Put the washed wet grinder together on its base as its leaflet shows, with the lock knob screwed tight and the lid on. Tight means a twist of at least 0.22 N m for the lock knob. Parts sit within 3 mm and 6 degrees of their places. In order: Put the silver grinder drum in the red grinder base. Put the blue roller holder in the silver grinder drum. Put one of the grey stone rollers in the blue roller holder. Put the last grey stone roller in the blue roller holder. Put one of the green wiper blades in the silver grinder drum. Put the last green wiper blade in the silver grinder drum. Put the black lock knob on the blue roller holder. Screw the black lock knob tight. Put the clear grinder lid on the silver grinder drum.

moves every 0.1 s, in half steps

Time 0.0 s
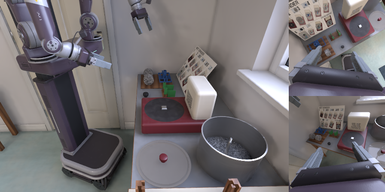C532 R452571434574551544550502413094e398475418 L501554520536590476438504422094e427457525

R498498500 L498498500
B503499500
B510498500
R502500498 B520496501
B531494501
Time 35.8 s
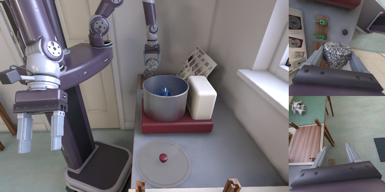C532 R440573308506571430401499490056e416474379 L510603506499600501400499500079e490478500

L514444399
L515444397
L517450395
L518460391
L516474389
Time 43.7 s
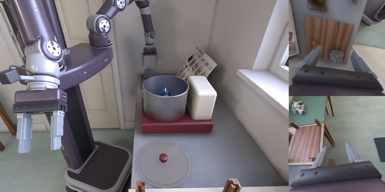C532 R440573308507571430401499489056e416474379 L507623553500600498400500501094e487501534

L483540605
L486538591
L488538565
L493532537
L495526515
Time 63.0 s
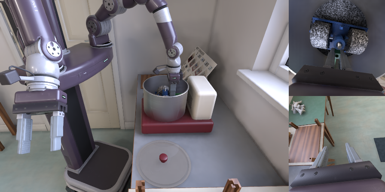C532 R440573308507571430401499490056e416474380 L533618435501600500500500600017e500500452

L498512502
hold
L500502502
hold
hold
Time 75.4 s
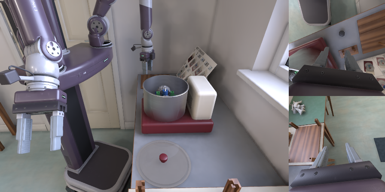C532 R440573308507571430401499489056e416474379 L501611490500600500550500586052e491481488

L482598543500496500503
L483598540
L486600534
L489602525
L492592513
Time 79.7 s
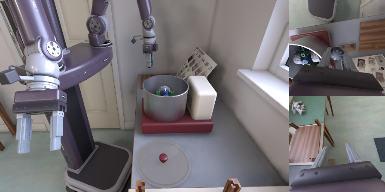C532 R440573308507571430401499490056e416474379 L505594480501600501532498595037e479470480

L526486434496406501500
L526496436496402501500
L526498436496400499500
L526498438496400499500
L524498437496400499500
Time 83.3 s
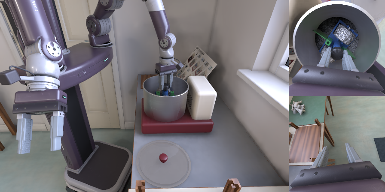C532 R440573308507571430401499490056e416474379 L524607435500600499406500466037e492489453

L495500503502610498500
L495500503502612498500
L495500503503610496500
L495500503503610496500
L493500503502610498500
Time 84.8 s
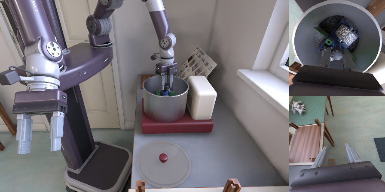C532 R440573308507571430401499490056e416474380 L524607434500600498591500541037e492489453

Re502500500 L494498509504610499500e505496495
L494498509505610497500
L494498509505610497500
L494498509503612496500
L497498508503610496500
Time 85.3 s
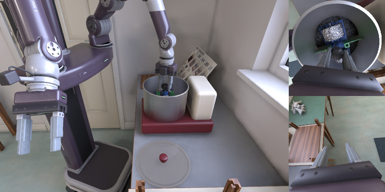C532 R440573307507571430401499490056e416474380 L524607435500600499583500444037e493489453

L497498508503610496500
L497498508502610498500
L497498508502610498500
L497498508502610498500
L497498508502604498500
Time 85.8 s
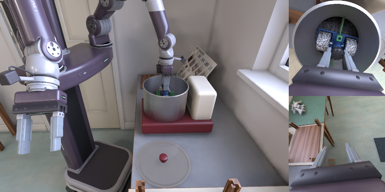C532 R440573308507571430401499490056e416474380 L524607435500600500496500400037e492489453

L497498506502566498500
L497498506502524500500
hold
hold
L497498506502500500513
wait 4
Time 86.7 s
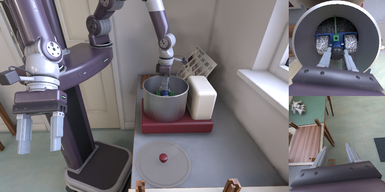C532 R440573308507571430401499490056e416474380 L524607435501600499476500403037e492489453

hold
hold
hold
L500498502500492500500
L500498502500456500500
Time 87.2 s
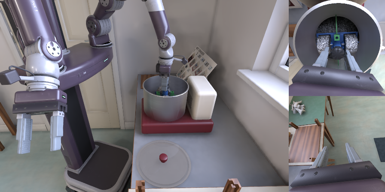C532 R440573308507571430401499490056e416474379 L523607435500600500479500402050e492489453

L500498502498414500500
L498498502498394500500
L498498502498390500500
L498498502500392500500
L498498502500390502500
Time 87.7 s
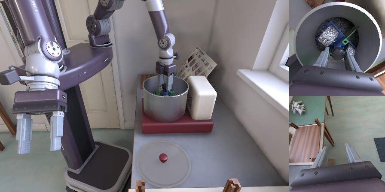C532 R440573308507571430401499490056e416474379 L523607435501600500565500424050e492489453

L500498502498392502500
L500500502498392500500
L498498502498392500500
L498498502498390502500
L498498502500390502500
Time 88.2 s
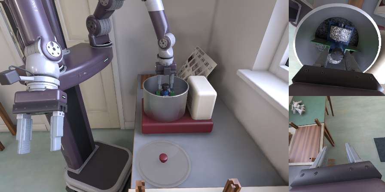C532 R440573308507571430401499490056e416474379 L523607435501600500599499515050e492489453

L498500502500390502500
L500500500498392500500
L500498502498392500500
L498496502498392500500
L498498502498392500500
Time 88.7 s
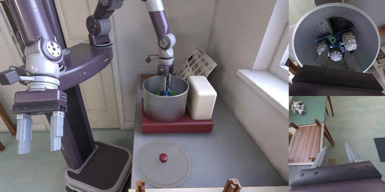C532 R440573308507571430401499490056e416474379 L523607435501600500548500588050e492489453

L498498502498390502500
L500498502498390502500
L500498502498390500500
L498498502498392500500
L498498502498390500500
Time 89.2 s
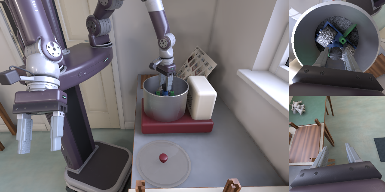C532 R440573308507571430401499490056e416474379 L523607435501600500441501581050e492489453

L498500502498390502500
L498500502498390502500
L500498502500390500500
L500498502500392500500
Re500500500 L498498502498392500500e505496497
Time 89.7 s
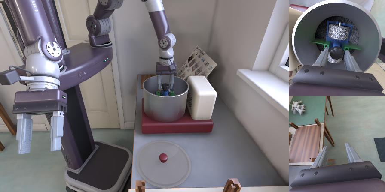C532 R440573308507571430401499490056e416474379 L523607435500600501400500492050e492489453

L498498502498390500500
L498498502498398500500
L500498502500438500500
L500498502500478500500
hold
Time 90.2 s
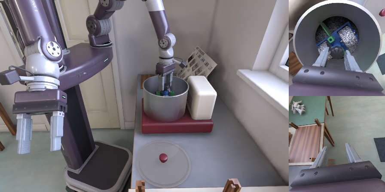C532 R440573308507571430401499490056e416474379 L523607435500600500429501430050e492489453

L498500500500500500460
L498498500500502500460
L498498502500502500460
hold
L500498502500500500461
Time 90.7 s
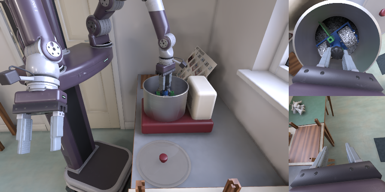C532 R440573308507571430401499490056e416474379 L523607435500600500428500430037e492489453

hold
L500498502500508500500
L500498502500544500500
L500498502500586498500
L498498502500606498500
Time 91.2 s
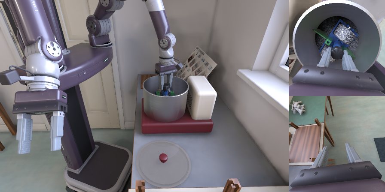C532 R441573308507571430401499490056e416474379 L524607435500600500406500466037e493489453

L498498502502610498500
L496498501502610498500
L496498501502610498500
L494498501500608498500
L494498501500610498500
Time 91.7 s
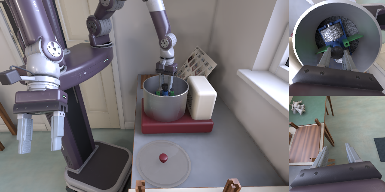C532 R441573308507571430401499490056e416474380 L524607435500600500416500554037e493489453

L492498501500610498500
L491498503500610498500
L491498503502610500500
L489498504502610500500
L489498504502610500500
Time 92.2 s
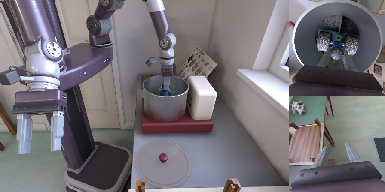C532 R441573308507571430401499490056e416474380 L525607435501600499503500600037e492489453

L489498506504610501500
L489498506504610501500
L490498508504608501500
L490498508506608501500
L492498511506610499500
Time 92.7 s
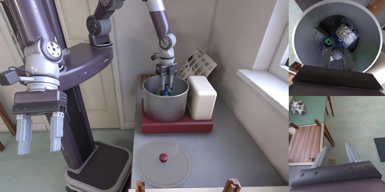C532 R440573307507571430401499490056e416474380 L524607434500600499591500541037e492489453

L492498511504610499500
L494498511504608499500
L494498511505610497500
L496498511505610497500
L496498511503608496500
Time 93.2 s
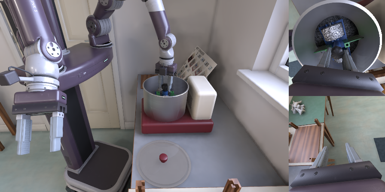C532 R440574307507571430401499490056e416474380 L523607434500600499582500443037e492490453

L498498510503608496500
L498498510503610496500
L498498510502610498500
L499498508502610498500
L501496508502602498500
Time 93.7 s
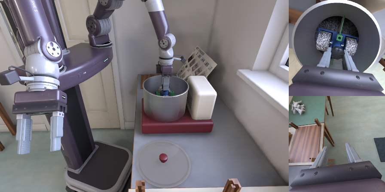C532 R440573308507571430401499489056e416474380 L523608435500600500496500400037e492490453

L501496506502564498500
L499496506502524498500
hold
hold
L499496506500500498513
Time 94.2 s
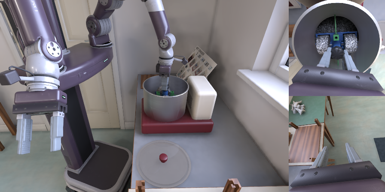C532 R440573308507571430401499490056e416474380 L523608435500600500476500403037e492490453

hold
hold
L500500502
L500500500502492500500
Re500500500 L500500502500454500500e507498495
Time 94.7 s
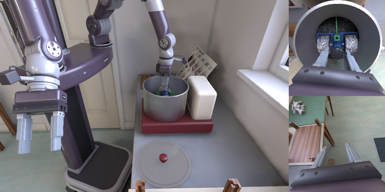C532 R440573308507571430401499490056e416474379 L523607435500600500482500402050e492489453

L498498502498414500500
L498498502498394500500
L498498502500390500500
L498498502500390502500
L500498502498390502500
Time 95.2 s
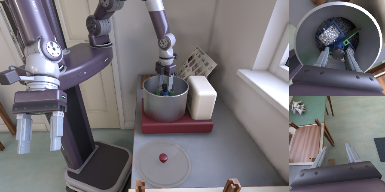C532 R440573308507571430401499490056e416474380 L523607435500600500572500431050e493489453

L500498502498390500500
L498498502498392500500
L498498502498392500500
L500498502500390502500
L500498502500390502500
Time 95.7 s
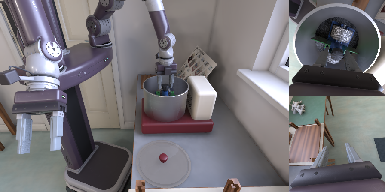C532 R440573308507571430401499490056e416474379 L523607435500600500597500525050e492489453

L500500502498392500500
L498498502498390500500
L498498502498390500500
L498498502498392500500
L498498502498392502500
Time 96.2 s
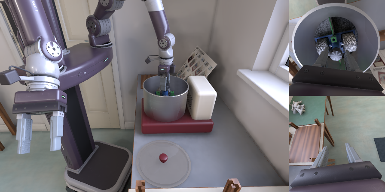C532 R440573308507571430401499490056e416474380 L523607435501600500529500596050e492489453

L500498500498390502500
L500500502498390502500
L498500502498392500500
L498498502500390500500
L498498502500390500500
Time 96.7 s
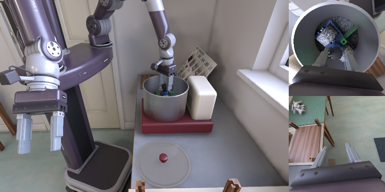C532 R440573308507571430401499490056e416474380 L523607435500600501433500574050e492489453

L498498502498392500500
L500498502498392500500
L500498502498392500500
L498498502498390500500
L498498502498390500500
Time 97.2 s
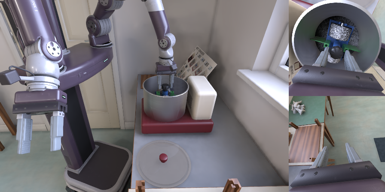C532 R440573308507571430401499490056e416474379 L523607435501600500402501482050e492489453

L498498502498392500500
L500498500498400500500
L500498500498436500500
L500498502500476500500
hold
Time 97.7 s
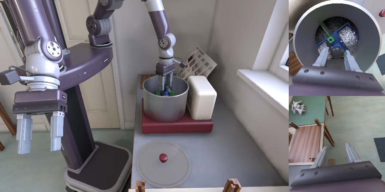C532 R440573308507571430401499490056e416474379 L523607435501600500429501430050e492489453

L498498502500502500460
L498500502500502500460
L498500502500500500460
L498500502500500500490
L500500502500508500490
L500500502500546500490
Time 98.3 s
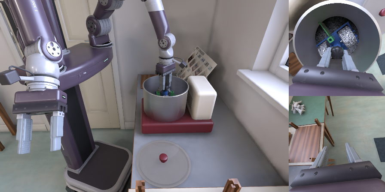C532 R440573308507571430401499490056e416474379 L523607435501600500427501432037e492489453

L498500502500586500500
L498500502502606500500
L498500502502608500500
L496500501502610498500
L496498501500610498500
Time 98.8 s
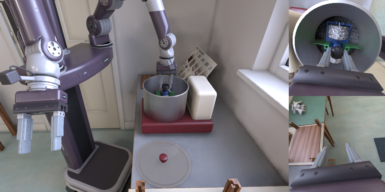C532 R441573308507571430401499490056e416474380 L524607435500600500401500516037e492489453

L494498501500610498500
Re498500498 L494498501502610498500e505496495
L492498501502610498500
L491498503500608500500
L491498503502610500500
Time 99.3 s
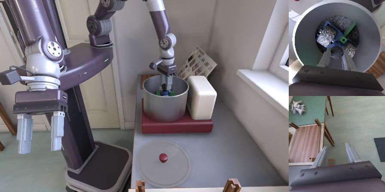C532 R441573308507571430401499490056e416474380 L524607435501600500463500593037e493489453

L489498504502610500500
L489498504502610500500
L489498506504610503500
L489498506504610503500
L490498508504608501500
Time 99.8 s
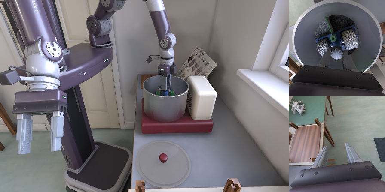C532 R441573308507571430401499490056e416474380 L524607434501600498560501580037e492489453

L490498508506608499500
L492498511506610499500
L492498511506610499500
L494498511504610499500
L494498511504610499500
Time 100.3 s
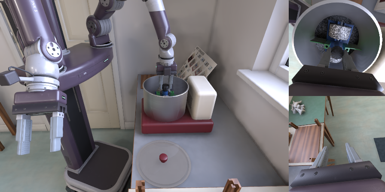C532 R440574307507571430401499490056e416474380 L524607434500600499600500491037e492489453

L496498511504608499500
L496498509505608497500
L496498509503610496500
L498498510502610498500
L498498510502610498500
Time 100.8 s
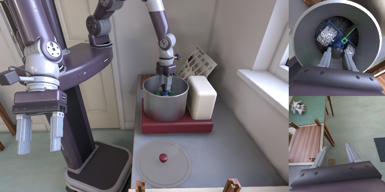C532 R440573307507571430401499490056e416474380 L523607434500600500553500415037e492489453

L499498508502610498500
L499496508502602498500
L499496506502564498500
hold
hold
